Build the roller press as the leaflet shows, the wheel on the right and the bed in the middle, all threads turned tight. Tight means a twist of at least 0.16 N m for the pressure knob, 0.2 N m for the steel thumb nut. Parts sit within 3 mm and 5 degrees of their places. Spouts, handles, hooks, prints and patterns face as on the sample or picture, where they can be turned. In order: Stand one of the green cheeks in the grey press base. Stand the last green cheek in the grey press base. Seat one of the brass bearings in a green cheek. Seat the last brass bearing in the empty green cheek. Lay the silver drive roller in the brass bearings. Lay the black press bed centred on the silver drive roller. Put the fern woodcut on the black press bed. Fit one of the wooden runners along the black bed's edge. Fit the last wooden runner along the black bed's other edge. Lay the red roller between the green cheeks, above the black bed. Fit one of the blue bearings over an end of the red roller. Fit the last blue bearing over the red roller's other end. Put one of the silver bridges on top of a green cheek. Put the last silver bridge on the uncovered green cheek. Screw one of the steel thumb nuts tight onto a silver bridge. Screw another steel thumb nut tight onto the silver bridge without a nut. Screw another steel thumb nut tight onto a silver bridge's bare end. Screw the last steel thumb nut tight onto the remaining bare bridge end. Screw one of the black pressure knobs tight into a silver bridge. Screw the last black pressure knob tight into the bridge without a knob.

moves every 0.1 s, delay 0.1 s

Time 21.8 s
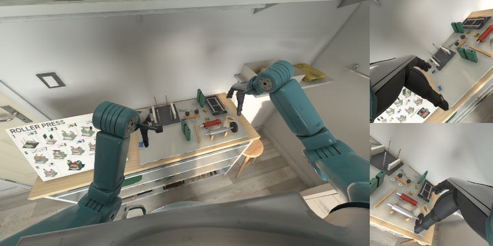C551 R557597356500600500487500599096t515488623i521606624m504606625e602584284 L463601321500600500514500401096t515512623i521394624m504394625e439607257 E492551

hold
R500503500 L500503500
R500510500e499510500 L500510500e506510498
R500518500e499519501 L500518500e510520497
R500525500e499525500 L500525500e510525496
R500526501e500524499 L500526501e508525495
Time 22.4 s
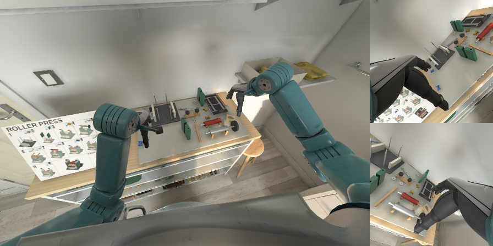C551 R557598355500600500487500599096t515488623i521606624m504606625e602583283 L463602320500600500513500401096t515512623i521394624m504394625e441606255 E492551

R500524500e500523500 L500524500e507524496
R500521500e500522501 L500520500e507522499
R500519500e500521502 L500518500e508521500
R500513500e500519504 L500514500e510519504
Re500511504 Le509511503
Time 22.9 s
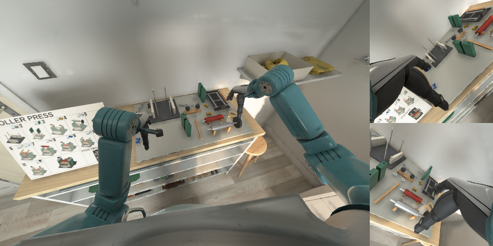C551 R557598353500600500487500599096t515488623i521606624m504606625e602584281 L463603318500600500513500401096t515512623i521394624m504394625e446607252 E492551

hold
R500499500
hold
hold
hold
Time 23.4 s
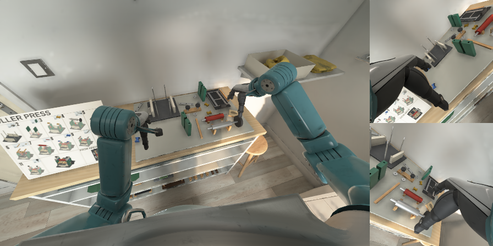C551 R557597353500600500487500599096t515488623i521606624m504606625e602585282 L463601318500600500513500401096t515512623i521394624m504394625e448608252 E492551

hold
Li501500500
Li502500500m501500500
Li502500500m502500500
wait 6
Ri501500500
Ri502500500m501500500
Rm502500500
Rm502500500
Ri501500500
hold
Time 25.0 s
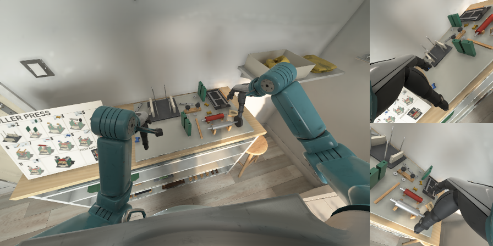C551 R557597353500600500487500599096t515488623i523605624m506606625e602585282 L463601318500600500513500401096t515512623i523394624m506394625e448608252 E492551

hold
R500499499501499500500i500498501
R500495497504496501500t500505501i500491501m500494500
R501490493508493502500t500511501i500486501m500488500
R502485490512489503500t500512501i500488500m500488500
R502481487515486504500t500513500i500490500m500488500
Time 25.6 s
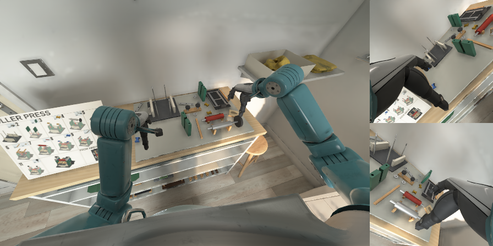C551 R557594351498600508479492597084t515496624i524593626m506598625e605585279 L463601318500600500513500401096t515512623i523394624m506394625e448608252 E492551

R503479486517484506500t500512500i500489500m500488500
R503478485518483507500t500512500i500489500m500488500
R503480487516484507500t500512500i500489500m500488500
R502483489513487506500t500510500i500495500m500490500
R501488493509491505500t500503500i500496500m500495500 L500500500
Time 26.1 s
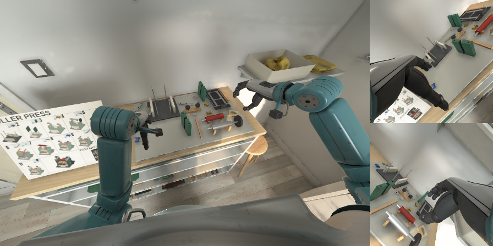C551 R558583345481592534456461581049t515514624i524577626m506579625e616584262 L463601318500600500513500401096t515512623i523394624m506394625e448608252 E492551

R501493496505494504500t500502500m500497500
R501497498503497502500t500501500i500497500
Rt501511499i500493499m500494499
R500500500t500501500i500499500m500499500
Rt500499500i500502500m500501500
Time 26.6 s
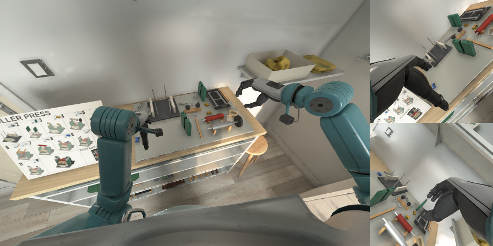C551 R558580344475588540452453574034t516522624i524571625m506572625e618585256 L463601318500600500513500401096t515512623i523394624m506394625e448608252 E492551

hold
Le496500502
Le490500504
hold
hold
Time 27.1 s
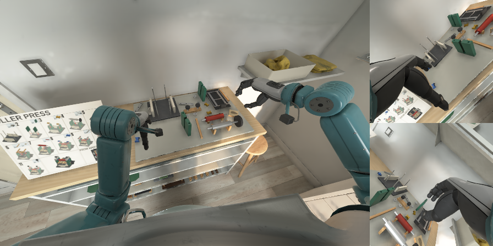C551 R558579344475588540452453574040t515519624i524574626m506574625e618584256 L463601318500600500514500401096t515512623i523394624m506394625e446608253 E492551

hold
B501499499
B505494490
B511484474
B519473457
B524464445
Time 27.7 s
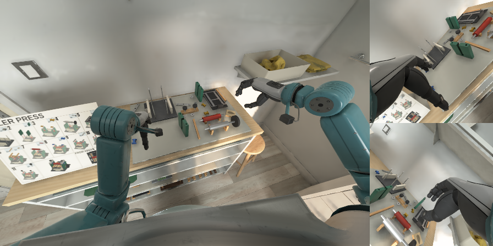C551 R558579344475588540452453574040t515519624i524574626m506574625e619585256 L464601318500600500513500401096t515512623i523394624m506394625e447608254 E492551

B527459438
B527459438
B525463443
B520471454
B513482470
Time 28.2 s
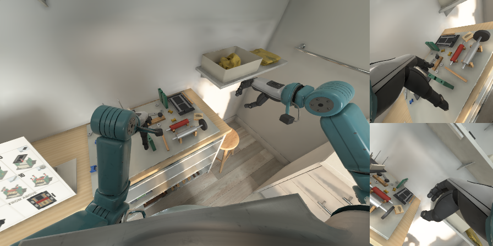C551 R558580344474588540452453574040t515519624i524574626m506574625e617584255 L463601318500600500513500401096t515512623i523394624m506394625e445608253 E492551

B505492487
B506495490
B515490477
B526481458
B535473445
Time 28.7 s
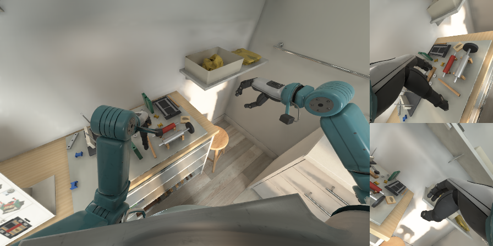C550 R558579344475588540452453574040t515519624i524574626m506574625e619585257 L464601318500600500513500401096t515512623i523394624m506394625e447608255 E492551

B539469438
B539469438
B535472444
B528478455
B518486470
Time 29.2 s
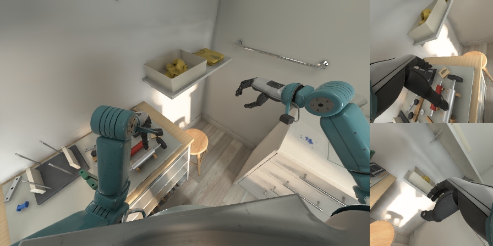C551 R558580344474588540452453574040t515519624i524574626m506574625e617584255 L463601318500600500513500401096t515512623i523394624m506394625e445608253 E492551

B507494488
hold
hold
hold
hold
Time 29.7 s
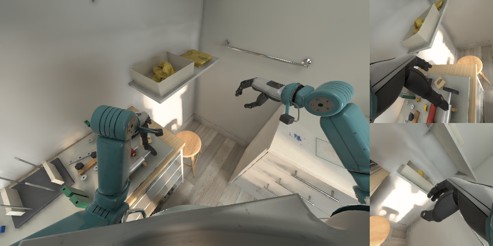C551 R558579344475588540452453574040t515519624i524574626m506574625e618585256 L463601318500600500513500401096t515512623i523394624m506394625e446608254 E492551

hold
hold
E502500
E517499
E544497
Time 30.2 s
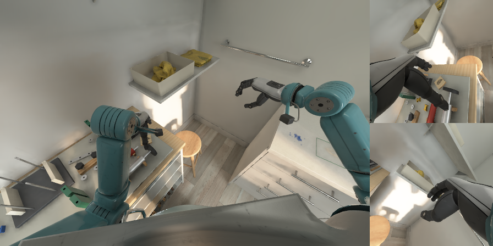C551 R558579344475588540452453574040t515519624i524574626m506574625e618584256 L463601318500600500513500401096t515512623i523394624m506394625e446608253 E492551

E577495
E608493
E629492
E638491
E633492
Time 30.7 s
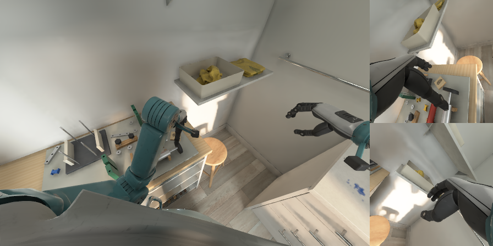C549 R600580309493588547487453587040t515519624i524574626m506574625e618585204 L503602325500600500471500404096t515512623i523394624m506394625e460609273 E517549

E615493
E586495
E550497
hold
hold
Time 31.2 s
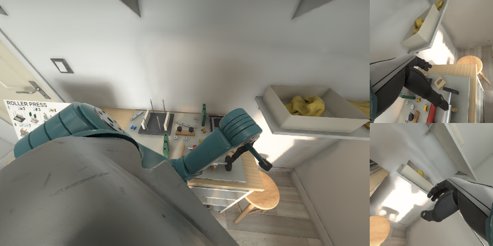C547 R627581241520588543537453580040t515519624i524574626m506574625e585586144 L555602307500600500423500436096t515512623i523394624m506394625e491609288 E550547

hold
hold
hold
hold
L508501508500502500500t500497501i500506501m500503500e502497511
L517502517500503500500t500492501i500512501m500509500e504493524
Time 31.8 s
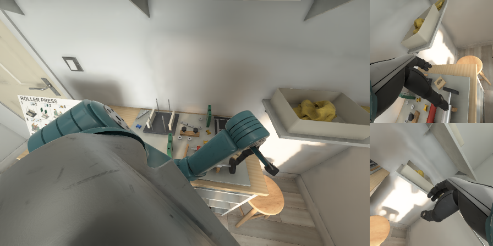C547 R628581238521588542539453579040t515519624i524574626m506574625e582586142 L557602306500600500421500438096t515512623i523395624m506394625e492609288 E551547

L526503526500505500500t500489501i501514501m500512500e505488538
L532504532500506500500t500488500i501512500m500512500e504483548
L536506541500509499500t500489500i500511500m500512500e502476556
L538507548500510499500t500488500i500511500m500512500e501470556
L536507554499511499500t500487500i500511500m500512500e504470544
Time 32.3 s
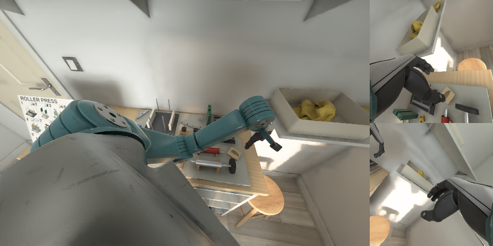C547 R627581238521588542539453579040t515519624i524574626m506574625e582586142 L573605323499600501415500448067t515496624i524415626m506412625e495602309 E551547

L532507557499513499500t500488500i500512500m500512500
L523509560500514499500t500489500i500505500m500511500
L513510562500515499500t500492500i500504500m500505500
L496511563500516498500t500498500i500502500m500504500
L481511560501517498500t500501500m500501500
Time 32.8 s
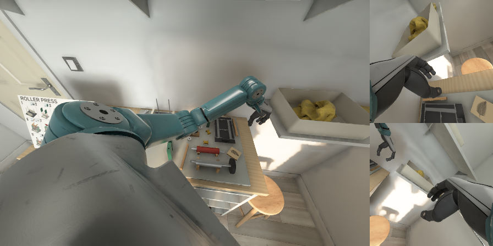C547 R627581237521588542539453579040t515519624i524574626m506574625e582586142 L585609353499600499405498470037t515479624i524427626m506427625e498587326 E551547

L465510553501516499500t500495499i500504499m500504499
L454509545501515499500t500498500i500501500m500501500
L447509538500513500500t500495499i500502499m500502499
L444508533500512500500t500501500i500498500m500499500
L444507528500511500500
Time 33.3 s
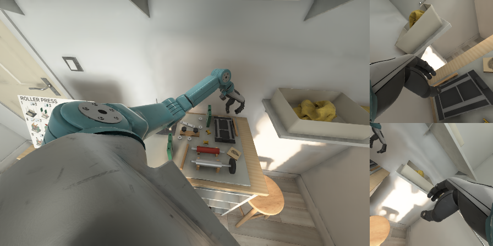C547 R627581237521588542539453579040t515519624i524574626m506574625e582586141 L560615380500600500400500499031t515476624i524430625m506430625e483581338 E551547

L447508522500509500500
L454509517500507501500
L464510512500505501500
L479513507500503500500
L492514503
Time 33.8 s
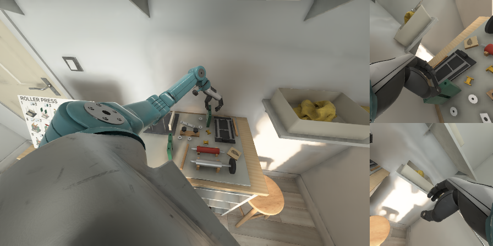C547 R628581237521588542539453579040t515519624i524574626m506574625e582586141 L540619388500600500401500511034t515478624i524429625m506429625e471580341 E551547

L499509500
hold
hold
hold
hold
L501509500500501501500
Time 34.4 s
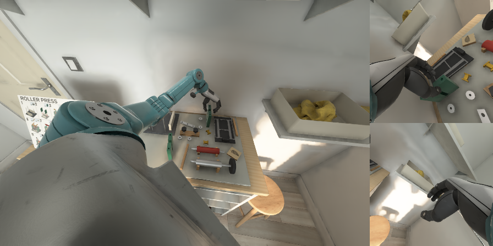C547 R628581237521588542539453579040t515519624i524574626m506574625e582586141 L539622389500600500401500511034t515478624i524429625m506429625e470581340 E551547

L502518500
L502520500
L500516501
L499509500
L500503500501500500500
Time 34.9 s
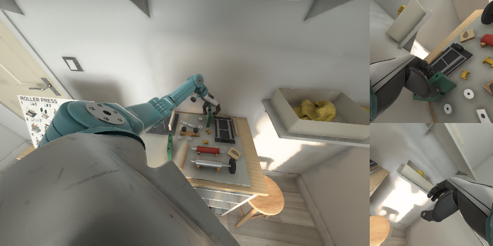C547 R627581237521588542539453579040t515519624i524574626m506574625e582586141 L539630389499600500401500512034t515478624i524429625m506429625e472582339 E551547

hold
L500500500
hold
Lt500496500i500504500m500504500
hold
Lt500496500i500504500m500504500
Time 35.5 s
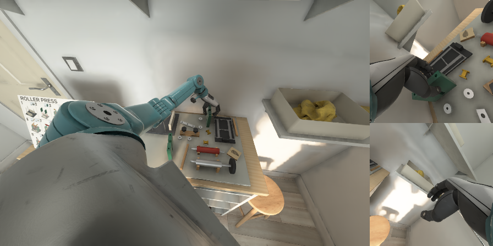C547 R628581237521588542539453579040t515519624i524574626m506574625e582586141 L539630389499600500401499512030t515476624i524430625m506431625e472583339 E551547

Lt500497500i500504500m501504500
Lt500497500i500504500m501504500
Lt500497500i500504500m500504500
Lt500497500i500504500m500504500
Lt500497500i500504500m500504500
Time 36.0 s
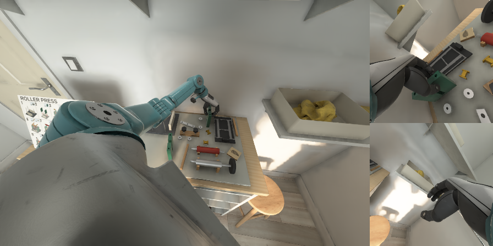C547 R627581237521588542539453579040t515519624i524574626m506574625e582586141 L539630389499600500401499512019t516471624i524437625m507437625e472583339 E551547

Lt500497500i500505500m500504500
Lt499501500i500505500m500504500
Lt500496499i499502499m500502499
Lt501485496i499505498m499505498
Lt502475491i498508496m499509495
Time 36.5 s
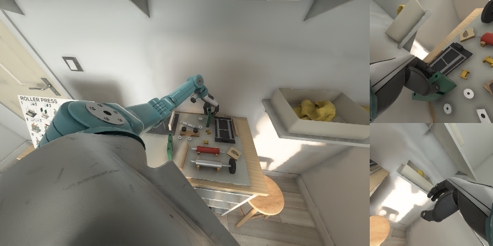C547 R627581237521588542539453579040t515519624i524574626m506574625e582586142 L539630389499600500401499512015t515471624i524441625m507441625e472583339 E551547

Lt503474491i498511496m499510495
Lt503475491i498512496m499512495
hold
hold
Lm500512494
hold
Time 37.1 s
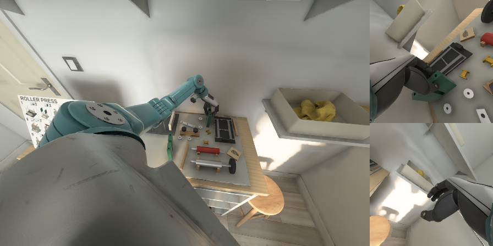C547 R627581237521588542539453579040t515519624i524574626m506574625e582586141 L539630389500600500401499512012t516468624i524441625m506441625e472583339 E551547

L500499500
L499491499500498500500
L499482498500496500500
L496476496501492500500
L494476494502488500500
L493476492502485500500
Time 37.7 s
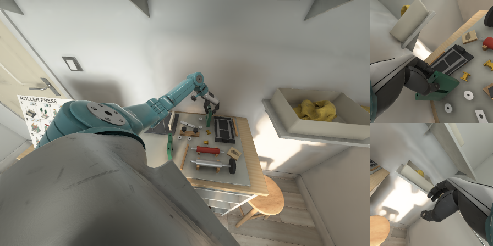C547 R627581237521588542539453579040t515519624i524574626m506574625e582586141 L538624388499600501400499506012t516468624i524441625m507441625e468583339 E551547

L492476491502483500500
L492476490503482500500
L492478490503481500500
L492478490502481500500
L492478490502482501500
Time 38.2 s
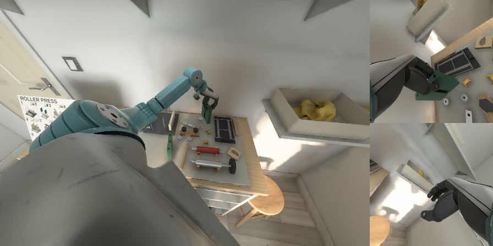C547 R628581237521588542539453579040t515519624i524574626m506574625e582586141 L534613383498600505403499475012t516468624i524441625m507441625e457587337 E551547

L493478490502482502500
L493478490502482502500
L492478491502482501500
L492478491502482501500
L492478491502482502500
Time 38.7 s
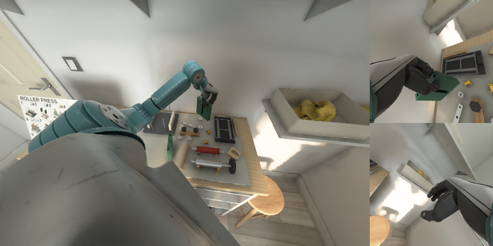C547 R627581237521588542539453579040t515519624i524574626m506574625e582586141 L530602378494600507417499444012t516468624i524441625m507441625e454587336 E551547

L493478491502482502500
L493480491502483502500
L493481491501484502500
L494484493501486502500
L496486495501489502500
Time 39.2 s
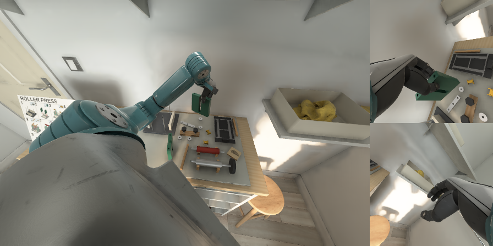C547 R627581237521588542539453579040t515519624i524574626m506574625e582586141 L525592374489599508439500421012t516468624i524441625m507441625e458585338 E551547

L497490496501493502500
L498493497500495501500
L499496498
L499498499500499501500
hold
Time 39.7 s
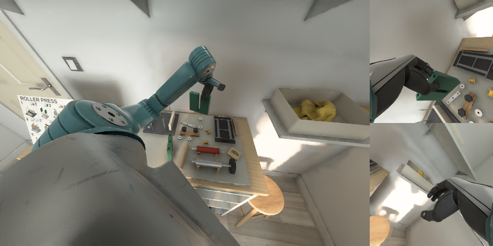C547 R627581237521588542539453579040t515519624i524574626m506574625e582586141 L524587372486599507450499414012t516468624i524441625m507441625e462584339 E551547

hold
hold
B500500504
B499500516
B499500532
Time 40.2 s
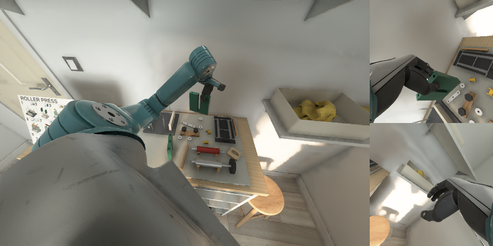C547 R627581237521588542539453579040t515519624i524574626m506574625e582586141 L524587372486599507450499413012t516468624i524441625m507441625e462584339 E551547

Lt501475490 B500500547
B500500558
B500500564
B499500566
B499500563
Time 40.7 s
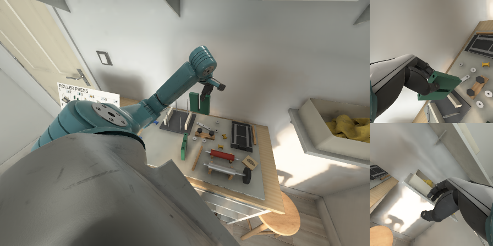C547 R627581237521588542539453579040t515519624i524574626m506574625e582586141 L524587372486599507450499413012t516468624i524441625m507441625e461584339 E551547

B499500556
B500499545
B500499530
B500500513
hold
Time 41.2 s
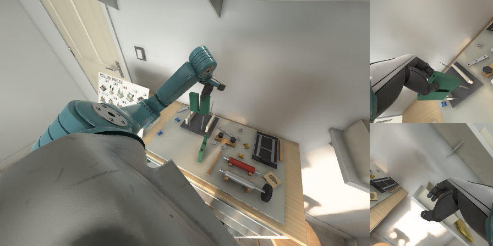C547 R628581237521588542539453579040t515519624i524574626m506574625e582586141 L524587372486599507450499413012t516468624i524441625m507441625e462584339 E551547

hold
hold
hold
hold
L502491503e501491506
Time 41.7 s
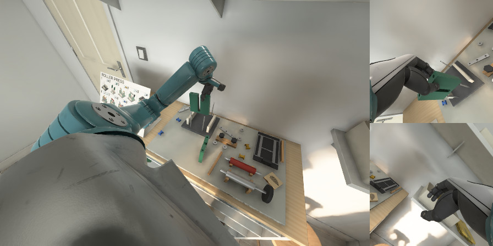C547 R627581237521588542539453579040t515519624i524574626m506574625e582586141 L524587372486599507450499413012t516468624i524441625m507441625e462584339 E551547

L505485508e502483511
L511486519e508483511
L518493528e516487508
L524498536
L526501541
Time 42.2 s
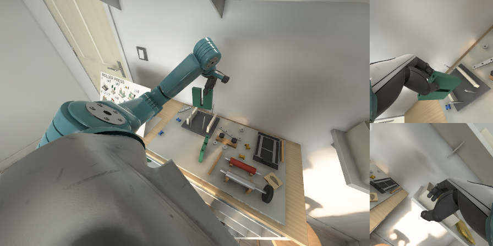C547 R628581237521588542539453579040t515519624i524574626m506574625e582586141 L528583379485599507450499413012t516468624i524441625m507441625e465578343 E551547

L527503543
L525505539
L513509519
L498512496502500499500
L484511475
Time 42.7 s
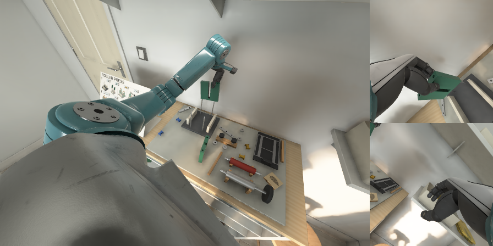C547 R627581237521588542539453579040t515519624i524574626m506574625e582586141 L540586398485599506450498413012t515468624i524441625m507441625e477572344 E551547

L476506463
L474503459
L476501462
L480501468
L484501474
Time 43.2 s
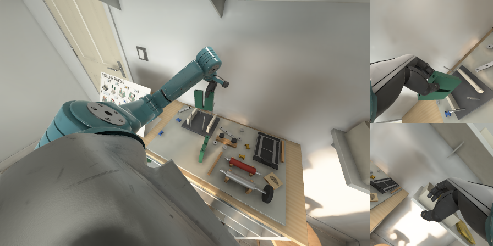C547 R628581237521588542539453579040t515519624i524574626m506574625e582586141 L529590381487599509450501413012t515468624i524441625m507441625e463581341 E551547

L488500481
L492500487
L496499493
hold
hold
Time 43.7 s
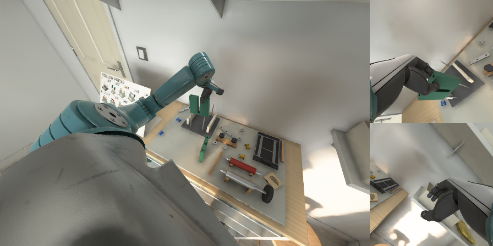C547 R628581237521588542539453579040t515519624i524574626m506574625e582586141 L523591372486599508450500413012t515468624i524441625m507441625e457583339 E551547

hold
hold
L501500499502500503500
L502501498504500504500
L502501498506500505500
L502500498506501505500
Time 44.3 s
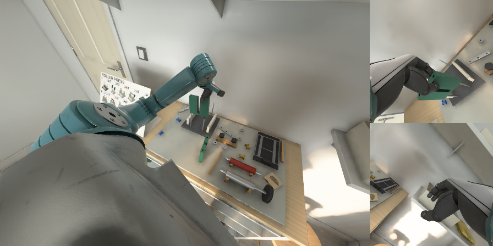C547 R628581237521588542539453579040t515519624i524574626m506574625e582586141 L523592372483598510450501413012t515468624i524441625m507441625e458583339 E551547

L501500499504501505500
L501500499503500503500
hold
L501499499501500501500
hold
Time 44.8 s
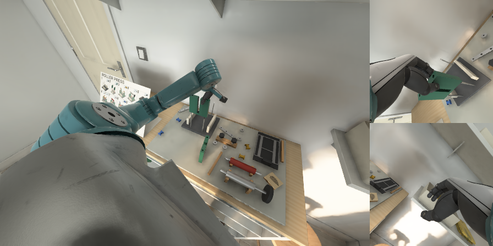C547 R628581237521588542539453579040t515519624i524574626m506574625e582586141 L524592371478596517450504414012t515468624i524441625m507441625e459583340 E551547

hold
hold
L500500500
L500501500502500502500
L499503499
L500504499
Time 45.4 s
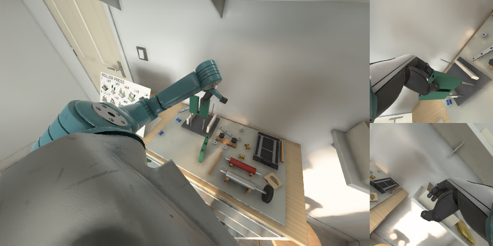C547 R628581237521588542539453579040t515519624i524574626m506574625e582586141 L524593372476595519449504414012t515468624i524441625m507441625e460583340 E551547

L500504500
L500504500
L500504500
L500504499
L500503499
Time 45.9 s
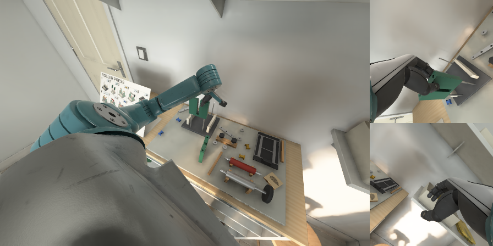C547 R628581237521588542539453579040t515519624i524574626m506574625e582586141 L524596372475595519449504414012t515468624i524441625m507441625e459584339 E551547

L500504499
L500504500
L500504500
L500502500
hold
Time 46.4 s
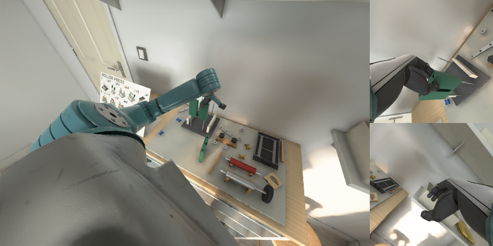C547 R628581237521588542539453579040t515519624i524574626m506574625e582586141 L524598372475595519449504414012t515468624i524441625m507441625e458585338 E551547

hold
hold
L500505499
L500513499
L500520500
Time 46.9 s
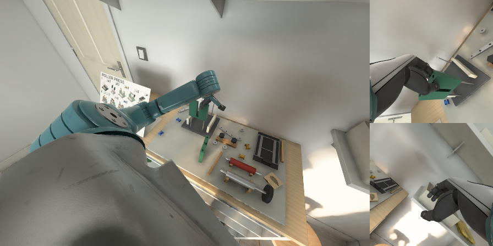C547 R628581237521588542539453579040t515519624i524574626m506574625e582586141 L524601371475595519449504414012t515468624i524441625m507441625e457585338 E551547

L501523500e493505496
L500526499e493505495
L500527499e493507493
L500527499e494507492
L500526500e495507493
